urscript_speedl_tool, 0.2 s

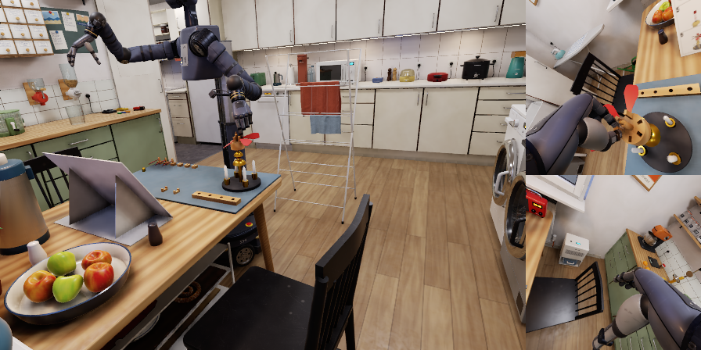R -884 -43 1625, 0 100 0, -85 0 -52, 96, tips 15 -12 123, 21 106 124, 4 106 125, -13 107 122, -28 104 102. L -110 285 1243, 6 100 2, -16 0 99, 0, tips 15 -38 124, 16 -55 126, 7 -45 63, -10 -43 56, -22 -42 51. Base. Camera 1270, -3 35 93, 100 7 0

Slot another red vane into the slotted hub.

speedl(in_tool([0.000, 0.000, 0.000, 0.00, 0.00, 0.00]), a=5) # right
rq_move(0) # right
set_thumb([0.000, 0.000, 0.000]) # right
set_index([0.000, 0.000, 0.000]) # right
set_middle([0.000, 0.000, 0.000]) # right
set_ring([0.000, 0.000, 0.000]) # right
set_little([0.000, 0.000, 0.000]) # right
speedl(in_tool([0.008, -0.018, -0.002, 0.06, 0.02, 0.88]), a=5) # left
rq_move(255) # left
set_thumb([0.000, 0.000, 0.000]) # left
set_index([0.000, 0.000, 0.000]) # left
set_middle([0.000, 0.000, 0.000]) # left
set_ring([0.000, 0.000, 0.000]) # left
set_little([0.000, 0.000, 0.000]) # left
set_base([0.000, 0.000, 0.00])
